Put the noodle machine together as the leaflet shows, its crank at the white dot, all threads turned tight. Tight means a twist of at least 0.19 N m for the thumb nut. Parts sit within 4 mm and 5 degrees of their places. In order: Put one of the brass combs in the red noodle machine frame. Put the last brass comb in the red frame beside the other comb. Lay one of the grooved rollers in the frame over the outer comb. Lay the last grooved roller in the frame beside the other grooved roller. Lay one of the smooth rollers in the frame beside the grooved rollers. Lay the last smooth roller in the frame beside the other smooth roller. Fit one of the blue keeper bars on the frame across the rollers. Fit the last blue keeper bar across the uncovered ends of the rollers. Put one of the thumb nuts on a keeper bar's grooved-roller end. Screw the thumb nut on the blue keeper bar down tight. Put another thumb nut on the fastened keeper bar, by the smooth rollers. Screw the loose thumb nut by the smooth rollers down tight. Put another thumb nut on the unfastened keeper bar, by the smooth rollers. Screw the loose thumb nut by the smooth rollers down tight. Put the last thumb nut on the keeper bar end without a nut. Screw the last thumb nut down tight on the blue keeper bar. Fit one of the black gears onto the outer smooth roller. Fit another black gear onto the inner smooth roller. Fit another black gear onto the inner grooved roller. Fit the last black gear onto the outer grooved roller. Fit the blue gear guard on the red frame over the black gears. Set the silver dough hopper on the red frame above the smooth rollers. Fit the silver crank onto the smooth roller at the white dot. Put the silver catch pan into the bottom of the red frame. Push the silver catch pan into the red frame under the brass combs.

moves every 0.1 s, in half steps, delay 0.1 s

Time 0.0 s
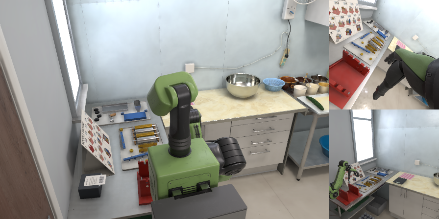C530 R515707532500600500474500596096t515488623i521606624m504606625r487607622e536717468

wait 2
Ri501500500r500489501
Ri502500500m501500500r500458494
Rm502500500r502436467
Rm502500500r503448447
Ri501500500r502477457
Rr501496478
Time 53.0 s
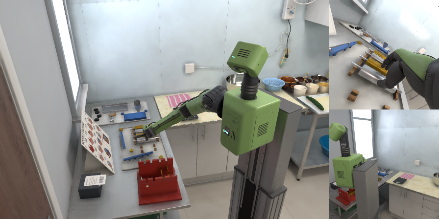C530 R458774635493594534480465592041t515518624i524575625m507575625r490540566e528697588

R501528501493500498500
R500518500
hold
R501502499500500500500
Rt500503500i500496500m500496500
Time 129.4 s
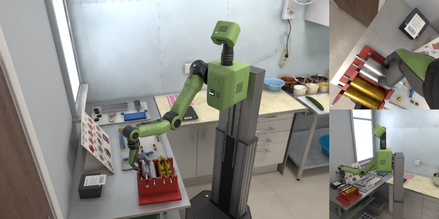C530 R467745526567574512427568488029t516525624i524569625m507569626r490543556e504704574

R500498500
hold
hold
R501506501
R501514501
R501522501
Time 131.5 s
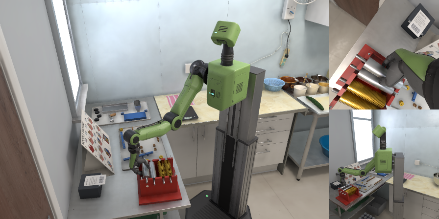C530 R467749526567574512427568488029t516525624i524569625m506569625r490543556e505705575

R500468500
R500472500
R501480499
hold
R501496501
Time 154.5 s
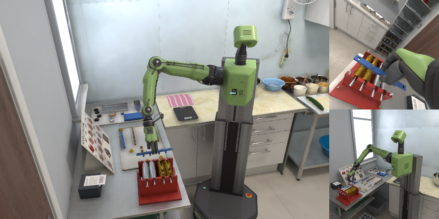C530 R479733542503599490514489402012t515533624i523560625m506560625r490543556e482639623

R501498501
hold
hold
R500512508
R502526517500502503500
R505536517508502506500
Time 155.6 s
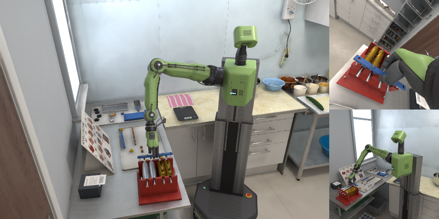C530 R480743546497600504512505401012t515533624i523560625m506560625r490543556e484637613

hold
hold
R500502497503498503500t500511496i500493498m500495498
R502506496504496504500
R503510497507498504500
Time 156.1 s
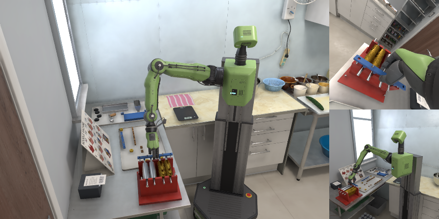C530 R479744546495600506513507401012t515533624i524560626m506560625r490543556e485637610

R501510499507500502500
R501506499504500502500
hold
Rt502512497i498495498
hold
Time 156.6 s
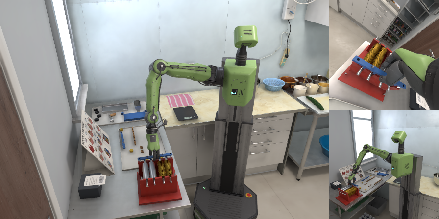C530 R480745545493599510513510401012t514532624i524558625m506560625r490543556e486636607

hold
R500500503500498497500
R500496503499498496500
R500496503497500497500
hold
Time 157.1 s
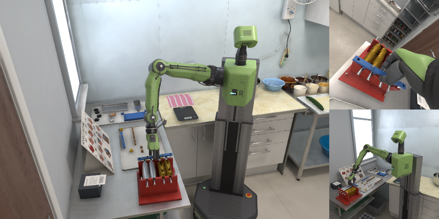C530 R479744546495600509515509401012t514533624i523559625m506560625r490543556e486637609

hold
hold
R499488501493500496500
R497478503486500491500
R496470507478502491500
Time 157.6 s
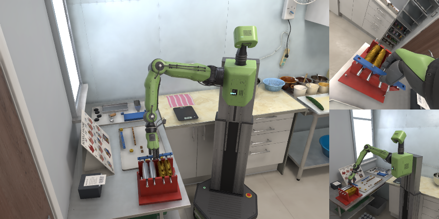C530 R479742546498600503515504401012t515533624i523559625m506560625r490543556e484638614

R494470505473504492500
R498480504476504495500
R506494503485502498500
R506498500t503512497
R504498499497500500500
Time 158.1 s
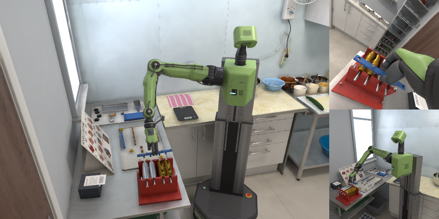C530 R479738546502599487512486402012t515533624i523559625m506560625r490543556e480645629

R501498499
hold
hold
R500504500
R501508499
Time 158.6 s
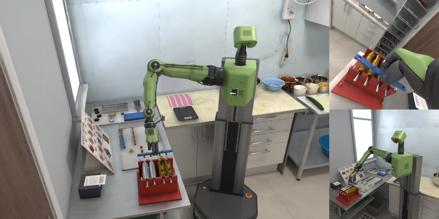C530 R479738546502599486512486402012t516533624i523560625m506560625r490543556e480645630

R501508499
hold
hold
hold
R501504501506502503500
R503510500511502506500t501512496
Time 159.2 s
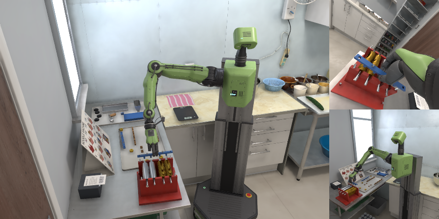C530 R479740546502599486512486402012t516533624i523560625m506560625r490543556e481646629

R504514496517500509500
R504516493518500508500
R502510496
hold
R500500500500500500500
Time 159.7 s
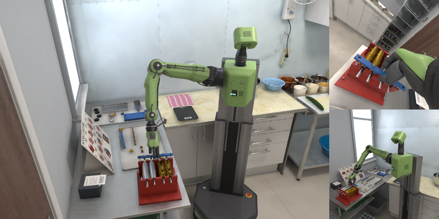C530 R480743546497600498511498401012t516533624i523560625m506560625r490543556e483641619

hold
R501498499
hold
R500498500501494501500
R499498501503490503500
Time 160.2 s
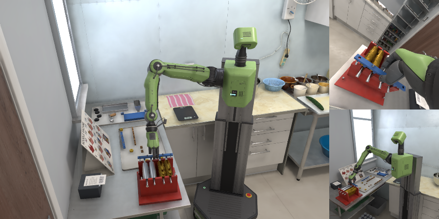C530 R480743546497600498512499401012t516533624i523560625m506560625r490543556e483641618

R500498500503492503500
hold
hold
hold
R500502500504500502500
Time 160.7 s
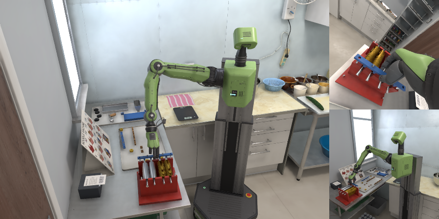C530 R479743546495600499517500401012t516533624i523560625m506560625r490543556e483640617

R501508499508500503500t500512497i500494499
R503510497508502503500
R503508497508502503500
R501506499
hold
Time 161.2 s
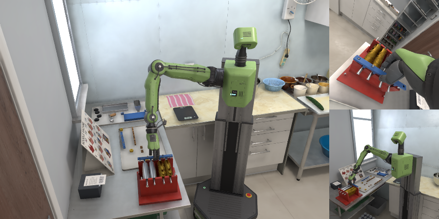C530 R480745546493600506516507402012t515534625i524560626m506560625r490543556e485638610

hold
hold
R500498503
R500498506499498499500
hold
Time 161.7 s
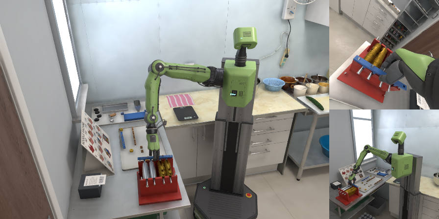C530 R479746546493600506516507402012t515534625i525560626m506560625r490543556e485639611

R500498503499500499500i498492497
hold
hold
R501492499497498497500
R500484500495496491500
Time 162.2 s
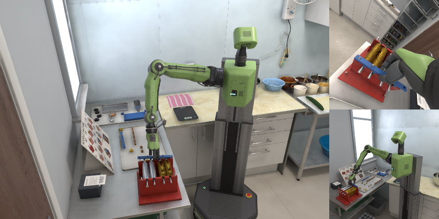C530 R479745547494600505517506402012t516534625i524560626m506560625r490543556e484639613

R499480501493494490500
R499480501495494491500
R500486500
Rt501512496i499494498
R501498499501500499500
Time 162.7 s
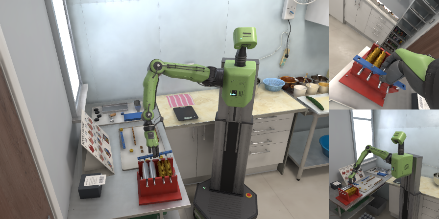C530 R479741547501600501520501402012t515534625i524560626m506560625r490543556e483640617

hold
hold
R500488500489502497500
R500480497480506496500
R500492500484510501500
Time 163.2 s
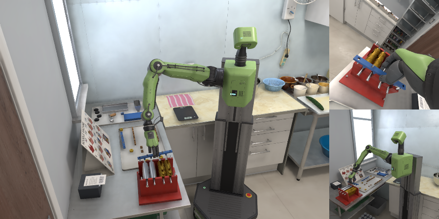C530 R479740546502600496519496402012t515534624i524560626m506561625r490543556e482642623

R503512503494512508500
R504520499507508510500
R504518493515504508500
R503510494
Rt502512496
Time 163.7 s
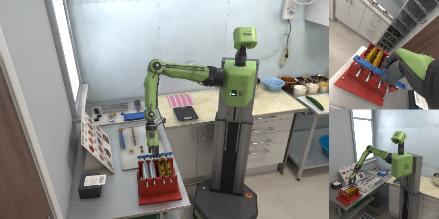C530 R480743546496600498513499401012t515534624i524560626m506561625r490543556e483641618

R501500501500500500500
hold
hold
hold
hold
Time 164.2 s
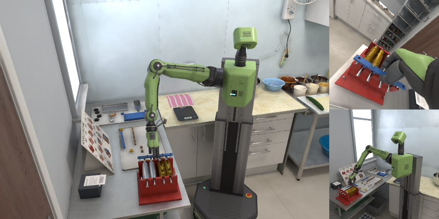C530 R480743546496600498512499401012t515534624i524560626m506560625r490543556e483641618

R500502500504498502500
R499506499508498503500
R500508497511498503500
R502508496508500503500
R501506499504500502500
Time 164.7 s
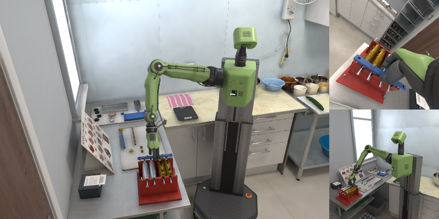C530 R479745546494600504514505401012t515534624i524560626m506561625r490543556e484639612

hold
R500498500
hold
R501500499
R501506499506500500500
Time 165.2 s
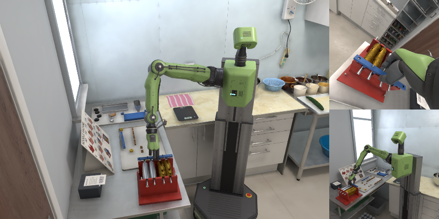C530 R479745546494600505514506401012t515534624i524560626m506561625r490543556e485639611

R500514497510500502500
R500518497511500503500
R502518496511500503500
hold
R501502499
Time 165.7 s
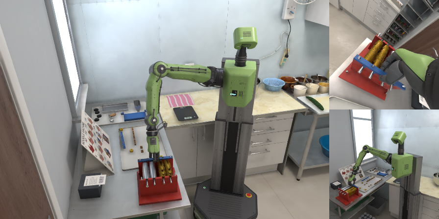C530 R479749546492599514514515402012t515533624i524560626m506560625r490543556e488638603

hold
hold
R500502500t502509497i499495499m500496498
Rt501503499i500498499m500499499
Rt500499500i500501500m500501500
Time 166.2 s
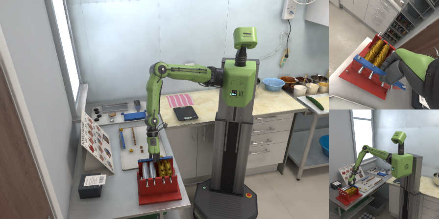C530 R479749546492599514513515402012t515533624i524560626m507560625r490543556e488638602

Rt500498500i500502500m500502500
Rt500497500i500504500m500504500
Rt500496500i500505500m500505500
Rt500495500i500507500m500506501r500498504
Rt500497500r500499505
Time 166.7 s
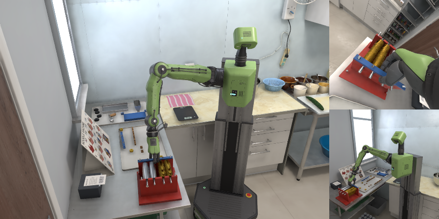C530 R479749546492599514513515402022t515528624i524565625m507565625r490542556e488638602

Ri500505500m500504501r500499506
Rm499504501r500499506
R500498500r500499505
R500484500496498493500i500501500m499504501
R496466501491494487500t500503500i500497500m500499501r500500502
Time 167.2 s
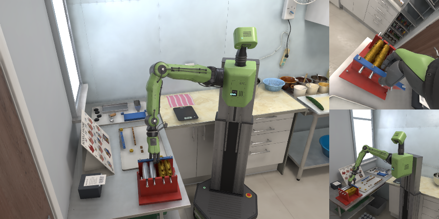C530 R480748546494599513514514402028t515526624i524570625m506569626r490541565e487638604

R489454500489494483500i500498499m501498499
R479452504489496480500t500508498i500496499m500495498r500500498
R447458517489508477500t500501500i500499500m500499499r500499500
R415470532489522477500t500503499i500498500m500498500r500500499
R401494552492532480500t500505499i499497500m500497500r500500498
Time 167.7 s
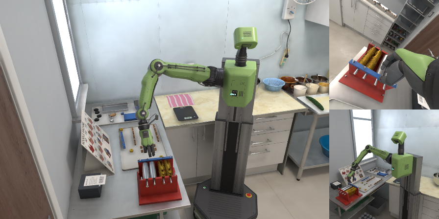C530 R469737549513599502511500401020t515531624i524566625m506566625r490540565e482642620

R403518566498536483500t500498500i500501500m500501500r500500501
R411532575502538487500t500501500i500499500m500499500r500500501
R418538576503538492500t500495502m500501501r500500502
R422542581506538495500t500497501
R425544587507538496500i500500501
